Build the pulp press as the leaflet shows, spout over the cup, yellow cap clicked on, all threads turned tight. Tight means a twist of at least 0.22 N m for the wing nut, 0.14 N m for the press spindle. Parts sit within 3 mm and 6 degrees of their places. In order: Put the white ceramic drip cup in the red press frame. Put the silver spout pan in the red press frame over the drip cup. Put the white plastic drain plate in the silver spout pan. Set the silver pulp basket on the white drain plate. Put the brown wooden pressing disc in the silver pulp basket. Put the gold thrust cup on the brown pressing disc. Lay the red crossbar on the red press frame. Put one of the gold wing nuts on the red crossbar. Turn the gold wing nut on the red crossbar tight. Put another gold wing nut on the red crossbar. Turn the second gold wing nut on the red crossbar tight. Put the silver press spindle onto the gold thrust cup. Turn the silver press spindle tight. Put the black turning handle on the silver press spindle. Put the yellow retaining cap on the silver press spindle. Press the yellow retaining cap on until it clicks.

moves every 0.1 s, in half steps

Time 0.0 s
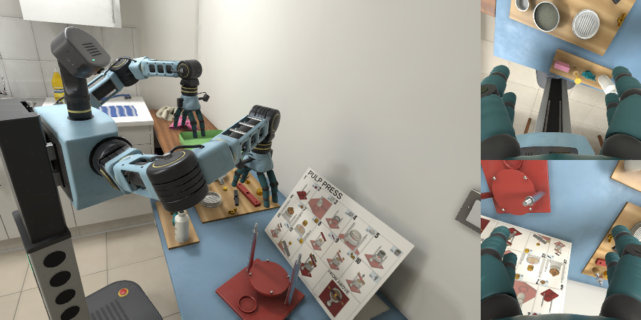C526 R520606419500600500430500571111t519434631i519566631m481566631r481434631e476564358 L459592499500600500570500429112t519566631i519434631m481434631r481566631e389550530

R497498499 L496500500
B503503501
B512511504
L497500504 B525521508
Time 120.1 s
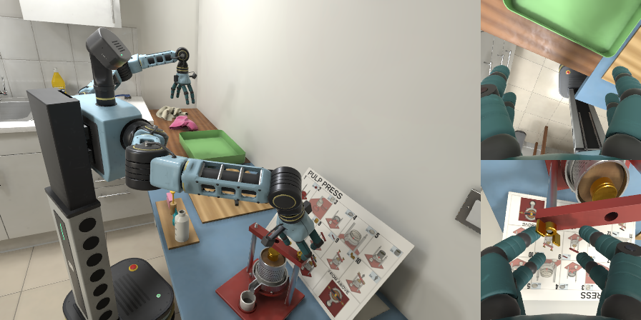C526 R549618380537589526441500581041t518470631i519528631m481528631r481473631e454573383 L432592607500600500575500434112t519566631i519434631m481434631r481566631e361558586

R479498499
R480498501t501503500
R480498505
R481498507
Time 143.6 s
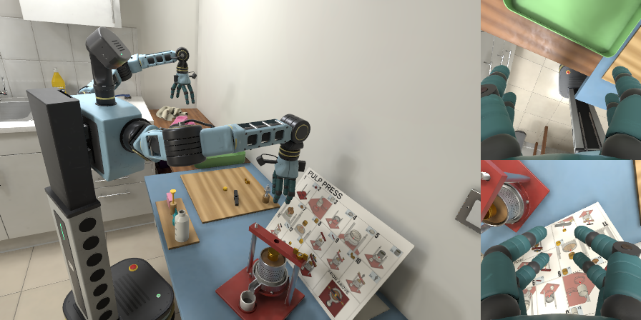C526 R542613429500600499497501600029t519477631i519523631m481523631r481477631e473563395 L432592607500600500575500434112t519566631i519434631m481434631r481566631e361558586

R470512682503416501500
R470522682503414501500e585580545
R470532681503410501500e600626562
R471544675505408502500e608682591
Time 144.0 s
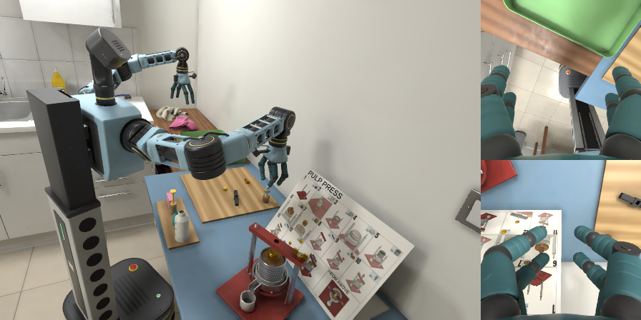C526 R538616454500600499458501591029t518477631i519523631m481523631r481477631e485573401 L432592607500600500575500434112t519566631i519434631m481434631r481566631e361558586

R472552673505406502500e599682618
R471562671504402500500e577648627
R470566674502400499500e559590627
R469570674501396497500e547550624
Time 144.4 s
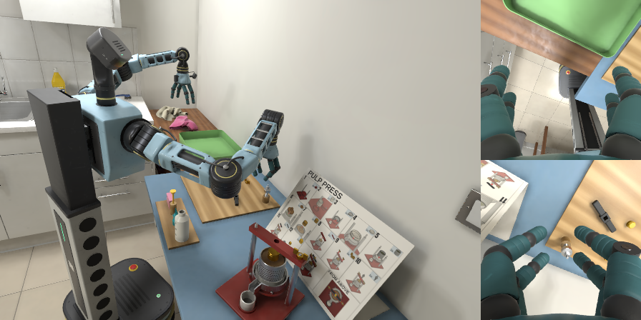C526 R535625480498600500419499559029t519477631i519523631m481523631r481477631e498597418 L432592607500600500575500434112t519566631i519434631m481434631r481566631e361558586

R470572672501396497500e538532624
R472576668502396499500e527534630
R473578665502396499500
R473580665504396498500
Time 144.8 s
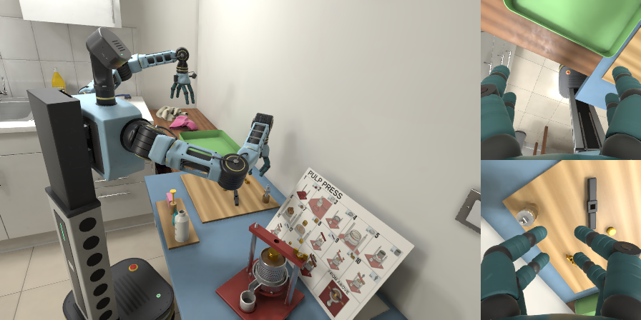C526 R530638509498600499400498501029t518477631i519523631m481523631r481477631e503603438 L432592607500600500575500434112t519566631i519434631m481434631r481566631e361558586

R472580664504398498500
R473582657504402498500
R476582640503412496500
R480580604503434496500
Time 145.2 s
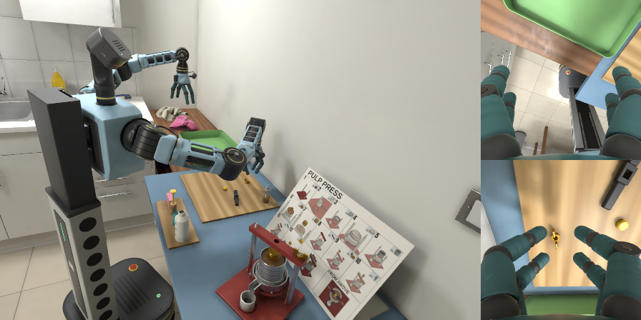C526 R526651532498600499412498452029t519477631i519523631m481523631r481477631e501607459 L432592607500600500575500434112t519566631i519434631m481434631r481566631e361558586

R487572564503458496500
R493550530
hold
R498510501
